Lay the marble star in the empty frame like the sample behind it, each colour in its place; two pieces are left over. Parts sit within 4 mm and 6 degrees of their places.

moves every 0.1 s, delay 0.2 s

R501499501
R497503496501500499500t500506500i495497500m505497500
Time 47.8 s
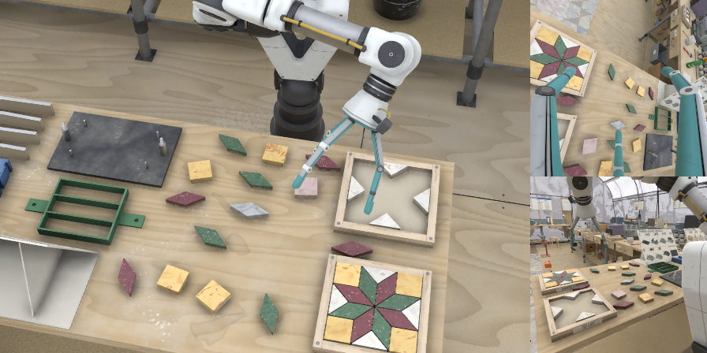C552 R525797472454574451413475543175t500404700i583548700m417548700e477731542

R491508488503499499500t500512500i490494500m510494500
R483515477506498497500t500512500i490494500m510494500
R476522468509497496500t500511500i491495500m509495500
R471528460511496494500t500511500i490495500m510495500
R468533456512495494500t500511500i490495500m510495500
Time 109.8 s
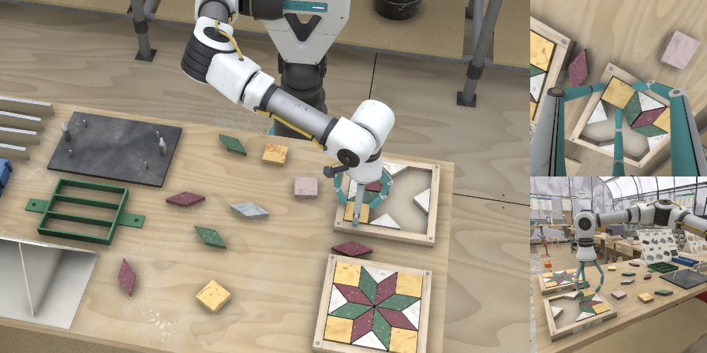C552 R548849496500600500525500597052t500467699i528516699m472516698e468765535

R453486493500511500500i503502501m497502501
R443491491500511500500
R439494491500511500500e453495511
R437496491500511501500e453496512
R437497491501511501500e454499513
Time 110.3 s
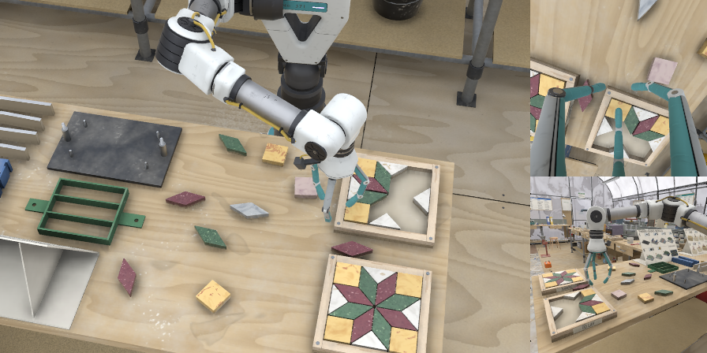C552 R526845493501600500540500592058t500465699i530518700m469518699e452762539

R437498491501511501500e454502514
R438499491500511500500e457503515
R437500490500511500500
R437500491500512501500
R437500491500512501500
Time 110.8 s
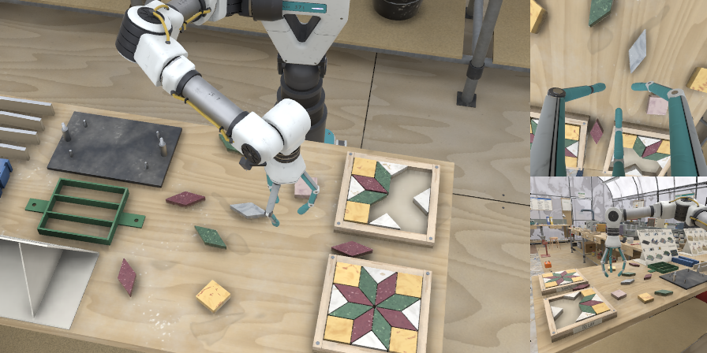C552 R498845490501600500554500584058t500465699i530518700m469518699e432761547

R438501491500511501500
R439504490500511500500
R444508491500511500500
R451512493500511501500e476510513
R466515496500510501500e485508508
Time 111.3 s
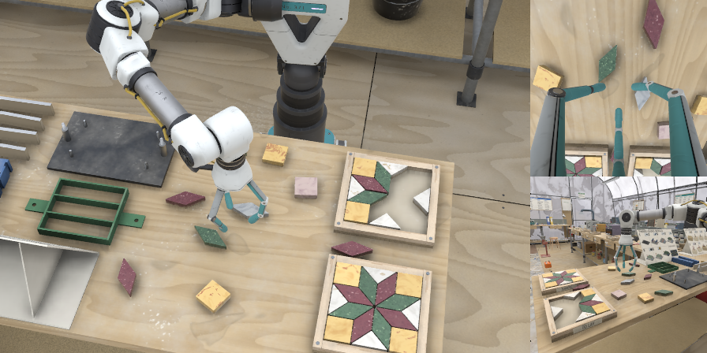C552 R474846486501600500567499575058t500465699i530518700m469518699e416764555

R480515498500508501500
R492511499
hold
hold
hold
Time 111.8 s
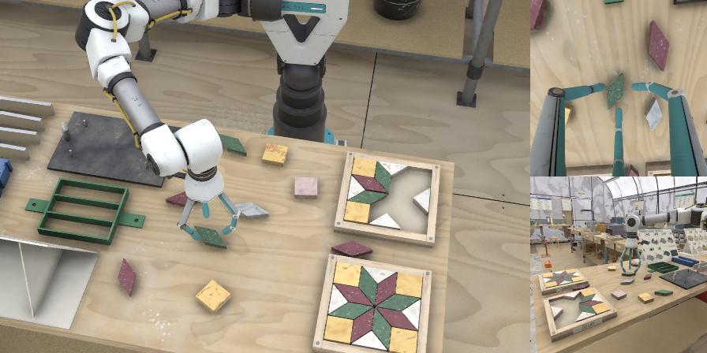C552 R464852485500600500574500567058t500465699i530518700m469518699e412767557

hold
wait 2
R502507501
R502515501500501500500
R502518501
R501514500
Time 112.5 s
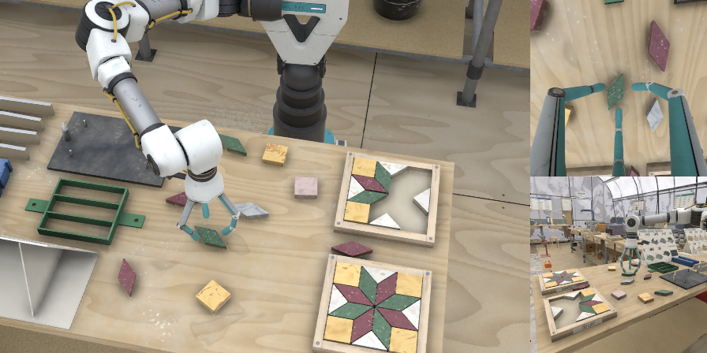C552 R464854485500600500574500567058t500465699i530518700m469518699e412768557

R501507501
hold
hold
R501499501
hold
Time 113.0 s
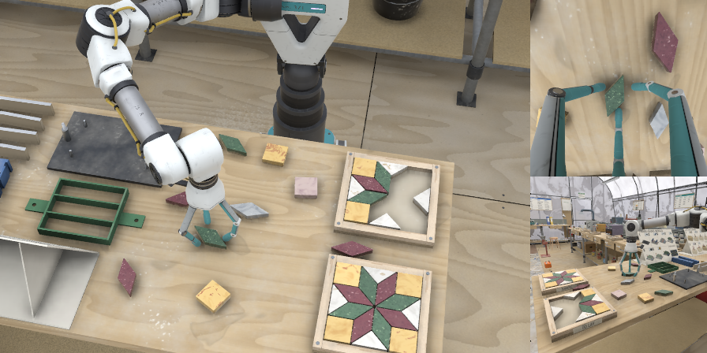C552 R465858485500600500575500567058t500465699i530518700m469518699e412769556

hold
Rt500503500i497498500m504498500
hold
Rt500503500m504498500
Rt500503500i497498500m504498500
Rt500503500m504498500
Rt500503500i497498500m503498500
Rt500503500i497498500
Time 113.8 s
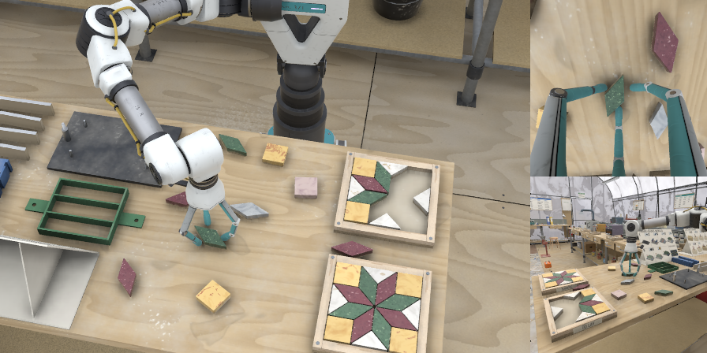C552 R465858485500600500575500567048t500469699i526515700m475515699e412769556

Rt500503500i497498500m501498500
Rt500503501i497498501m502497500
Ri497498500m503496500
Rt500503501i496498500
Rt500504499i496498499m503495499
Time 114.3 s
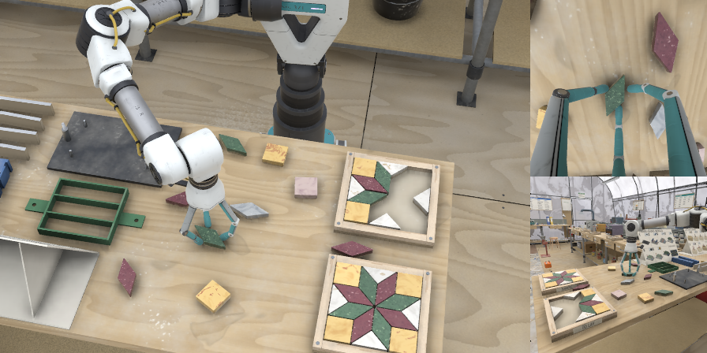C552 R465858485500600500575500567042t500472700i522512700m476514700e412769556

Rt500505499i496498500
Rt500503499i496498500
hold
hold
hold
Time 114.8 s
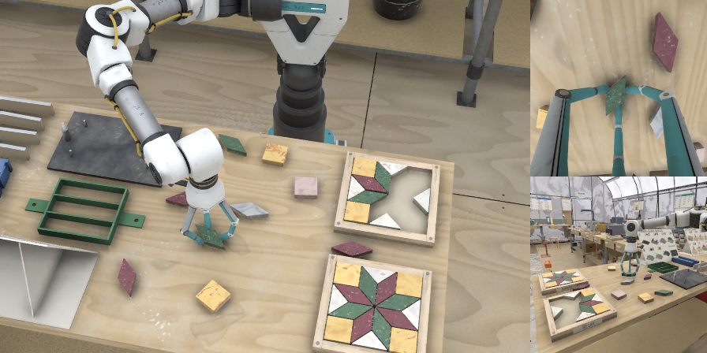C552 R465858485500600500575500567037t500472700i517510700m476513700e412769556

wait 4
Rt500507499i498498499m506498499
Ri496497499m507499499
Ri496496498
Rt500507498i495495498m506497498
Rm505494498
Ri496495499m503493499
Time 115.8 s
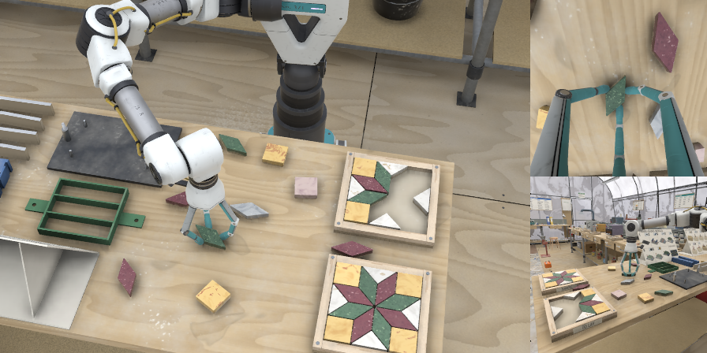C552 R465858485500600500575500567035t500473700i516510700m478516700e412769556

hold
hold
hold
R501489501
R503479501
